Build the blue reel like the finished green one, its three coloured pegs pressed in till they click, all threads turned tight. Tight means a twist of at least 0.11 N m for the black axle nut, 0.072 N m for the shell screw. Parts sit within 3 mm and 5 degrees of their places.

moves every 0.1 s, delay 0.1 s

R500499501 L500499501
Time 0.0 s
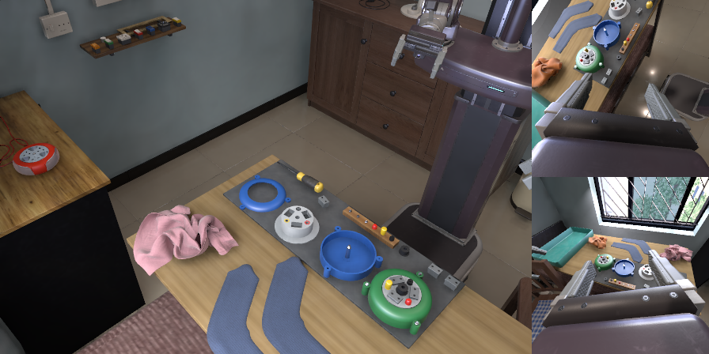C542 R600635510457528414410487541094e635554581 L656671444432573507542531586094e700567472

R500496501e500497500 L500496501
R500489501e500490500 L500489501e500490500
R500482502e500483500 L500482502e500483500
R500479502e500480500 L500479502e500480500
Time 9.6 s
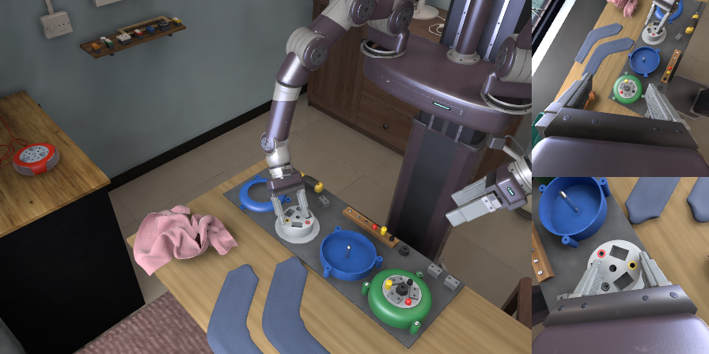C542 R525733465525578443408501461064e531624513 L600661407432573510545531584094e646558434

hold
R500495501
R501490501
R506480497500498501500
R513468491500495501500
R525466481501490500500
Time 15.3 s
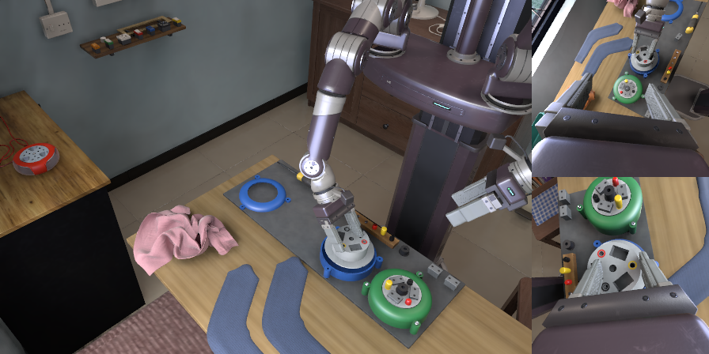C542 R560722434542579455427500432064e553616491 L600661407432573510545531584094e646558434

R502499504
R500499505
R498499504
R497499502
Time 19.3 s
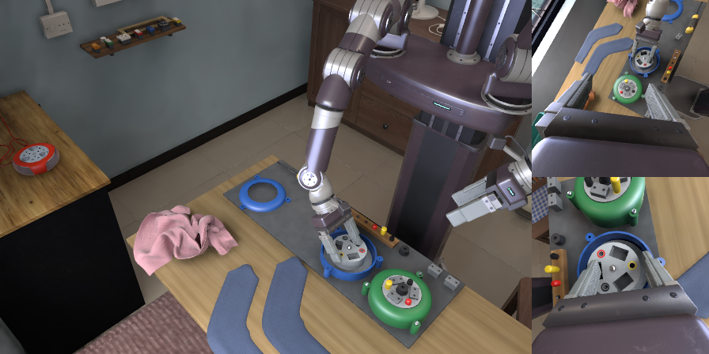C542 R559732435543578455427500431074e552626491 L600661407432573510545531584094e646558434

R500494502
R501484502500500501500
R508478500500500501461
R520477499
R533482497
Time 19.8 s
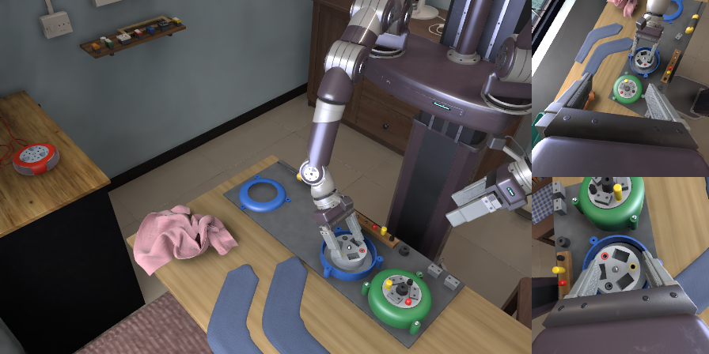C542 R562725435542579455427500432048e555617490 L600661407432573510545531584094e646558434

R545489495
R552496495
R553500495499500499500
R553503494
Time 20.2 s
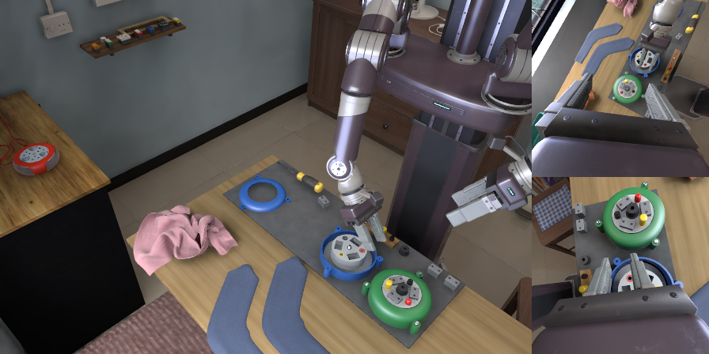C542 R582721432542579455427500432035e569614487 L601661407432573510545530584094e646558434

R553505494
R551506495499499499500
R546508496
R536509496
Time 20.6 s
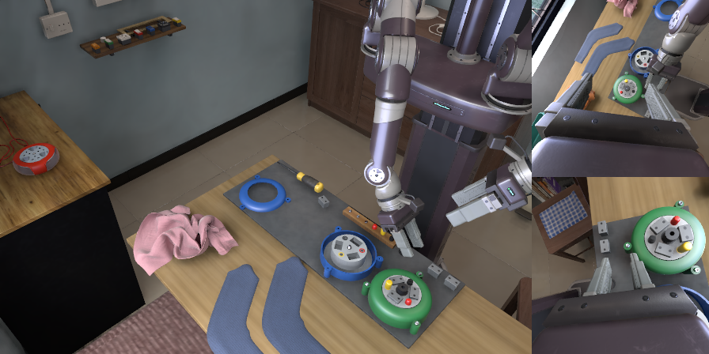C542 R605724429543578454427500431035e585617485 L600661407432573510545531584094e646558434

R525508498
R515505499
hold
hold
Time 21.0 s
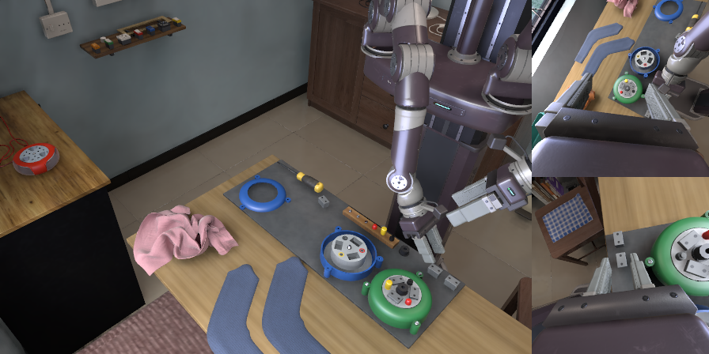C542 R615728428543578454428500431035e590620485 L600661407432573510545531584094e645558434

hold
R500499501
R501500500
R502502499
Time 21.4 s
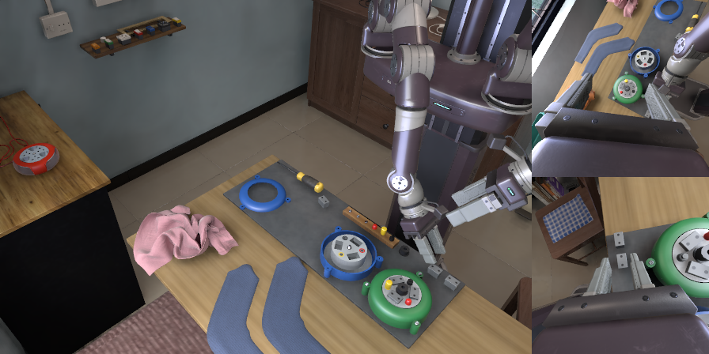C542 R615728427544578454428500431035e590621485 L600661407432573510545531584094e646558434

R502503499
R502503499
R502503499
R503504499
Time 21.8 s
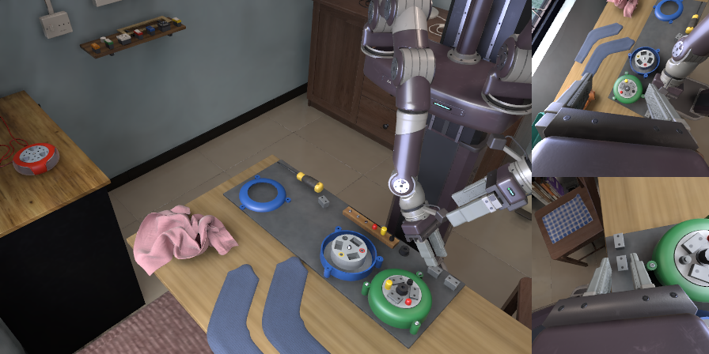C542 R616730426544578454428500431035e591623484 L600661407432573510545531584094e646558434

R503503499
R502503499500501500500
R502504499
R502504499
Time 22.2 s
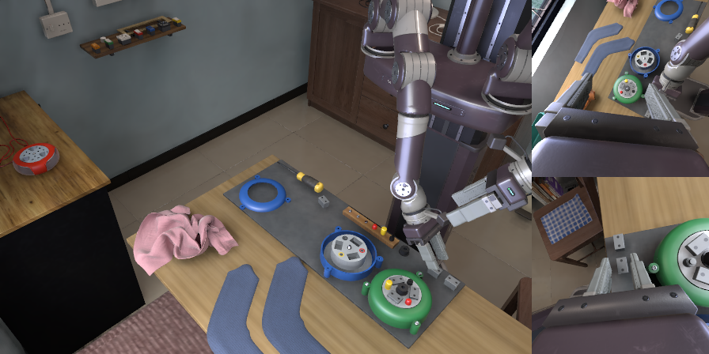C542 R617732425543578454427500432035e592625484 L600661407432573510545531584094e646558434

R501504500
R501504500
R501504500
R501505501
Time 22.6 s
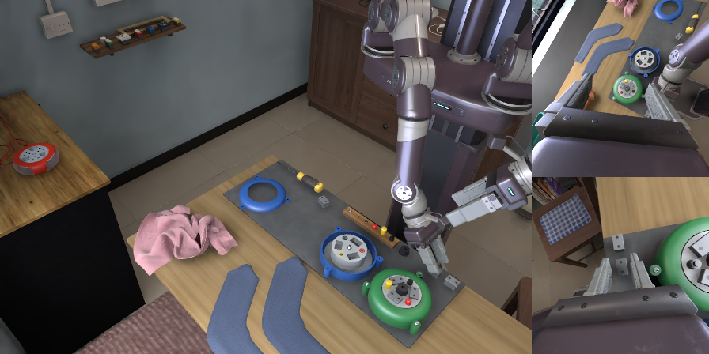C542 R618734425543578454427500432035e592628484 L600661407432573510545531584094e645558434

R501504500
R501504500
R501503501
hold
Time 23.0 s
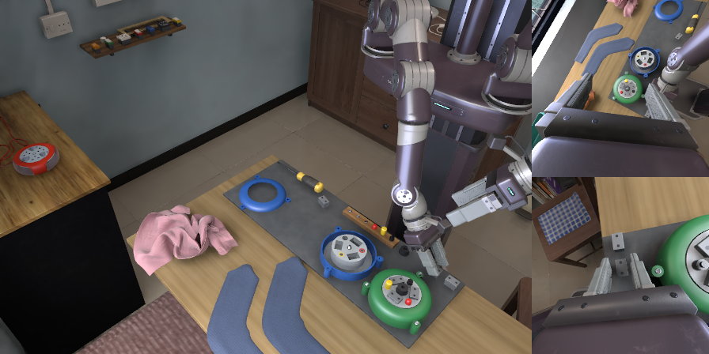C542 R618736424543578454427500432035e592630484 L600661407432573510545531584094e645558434

hold
hold
R500499501500500500477
hold
hold
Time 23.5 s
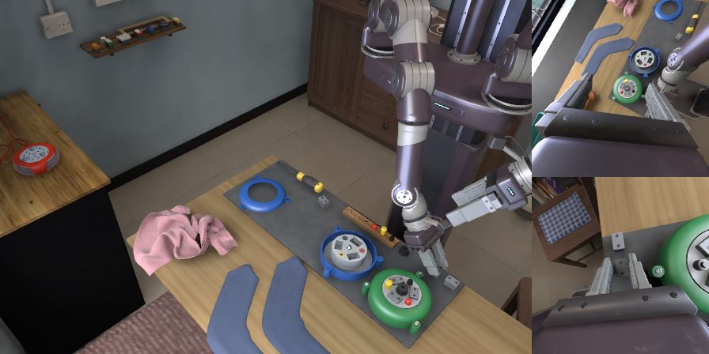C542 R618736424543578454427500432020e592630484 L600661407432573510545531584094e645558434

hold
R500496501
R500492501500500500490
R496484503
R489473506
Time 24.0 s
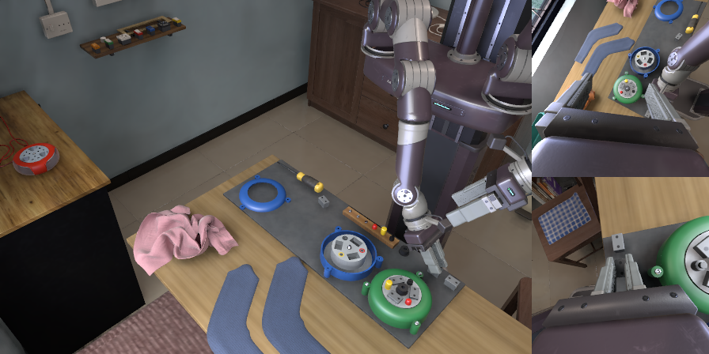C542 R618734424543578454427500432020e592626484 L600661407432573510545531584094e645558434

R477469509
R463473514
R454480518
R449486519
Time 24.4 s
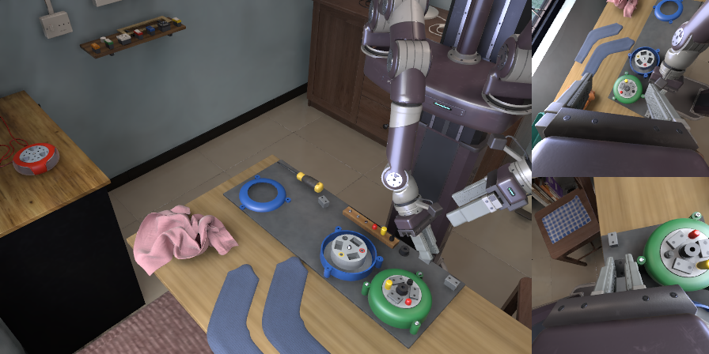C542 R605722429543578454427500432020e581614486 L601661407432573510545531584094e645558434

R448491520
R448496520
R450500519
R454503517
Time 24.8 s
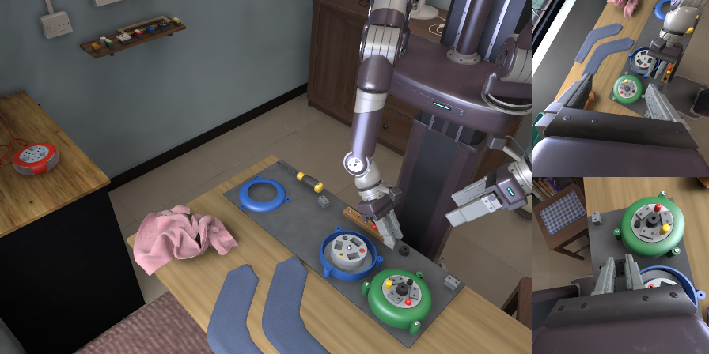C542 R583719437543577454427500432020e565611490 L600661407432573510545531584094e646558434

R463505515
R474505511
R484505507
hold
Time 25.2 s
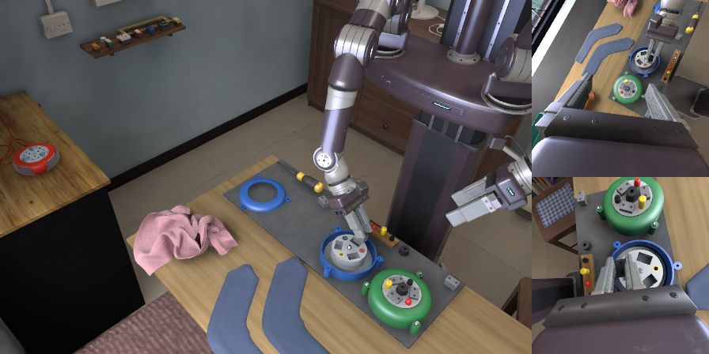C542 R568721442543578454427500432020e556613493 L600661407432573510545531584094e646558434

hold
hold
R500500501
R501502501
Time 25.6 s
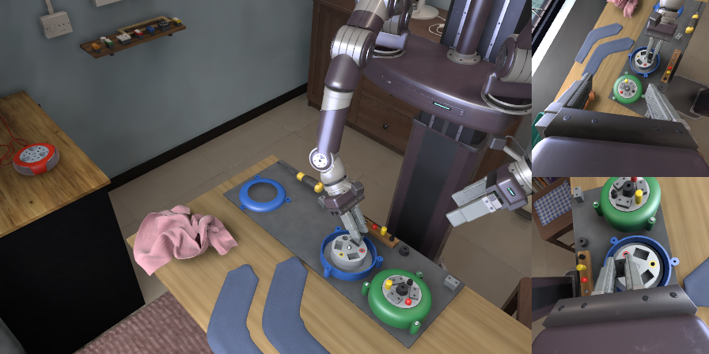C542 R567722442543578454427500432020e556614493 L601661407432573510545531584094e646558434

R501504501
R501505501
R501504502
R501504502
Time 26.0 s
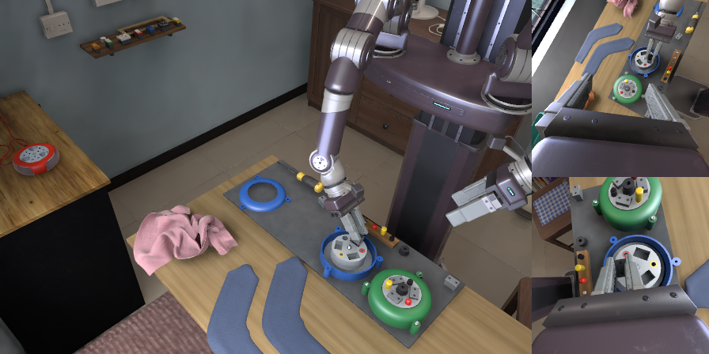C542 R568724442543578454427500432020e556616493 L600661407432573510545531584094e646558434

R500504501
R500504501
R500505502
R500505502
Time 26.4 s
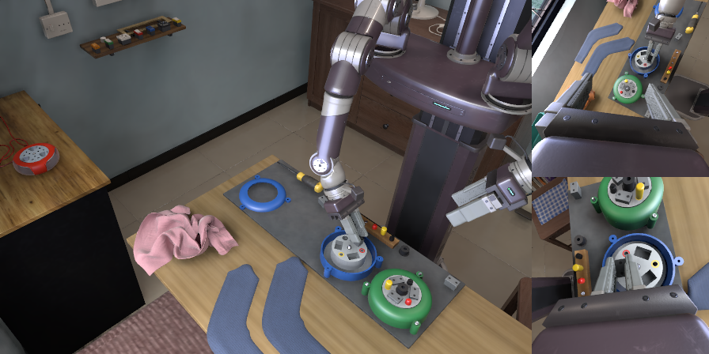C542 R568726442543578454427500432020e556618493 L600661407432573510545531584094e646558434

R500504501
R500504501
R500503501
hold
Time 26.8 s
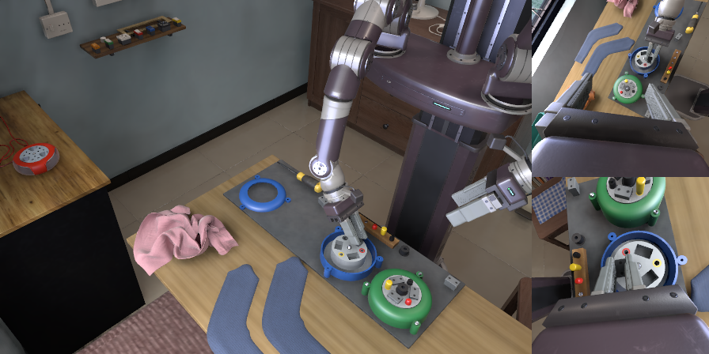C542 R568729442543578454427500432020e556620493 L600661407432573510545531584094e646558434

R500499502
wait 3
R501499501
hold
hold
